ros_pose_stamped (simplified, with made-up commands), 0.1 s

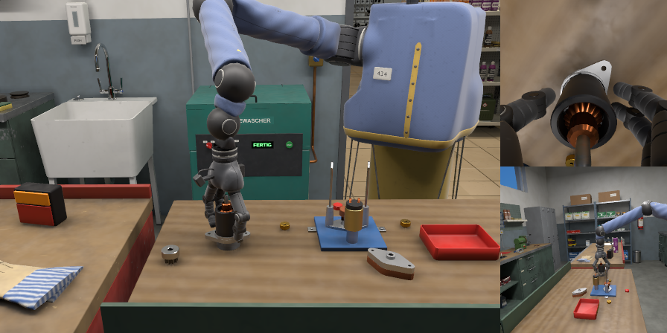R 892 -176 53, 0 0 -100, -40 -92 0, 76, tips 0 -50 176, 15 49 178, -15 48 178. Base. Camera 1693 437 578, -78 -53 -34, -56 83 -2
pose: {position: {x: 0.8922, y: -0.1764, z: 0.0530}, orientation: {x: -0.979, y: 0.203, z: 0.000, w: 0.001}}
gripper: {position: 0.0761}
thumb: {thumb_x: 0.0000, thumb_y: -0.0498, thumb_z: 0.1760}
index: {index_x: 0.0152, index_y: 0.0495, index_z: 0.1779}
middle: {middle_x: -0.0152, middle_y: 0.0483, middle_z: 0.1779}
base: {forward: 0.0000, left: 0.0000, turn_left: 0.000}

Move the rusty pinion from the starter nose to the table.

pose: {position: {x: 0.8922, y: -0.1763, z: 0.0845}, orientation: {x: -0.979, y: 0.203, z: 0.000, w: 0.001}}
gripper: {position: 0.0764}
thumb: {thumb_x: 0.0000, thumb_y: -0.0510, thumb_z: 0.1759}
index: {index_x: 0.0152, index_y: 0.0486, index_z: 0.1779}
middle: {middle_x: -0.0152, middle_y: 0.0489, middle_z: 0.1779}
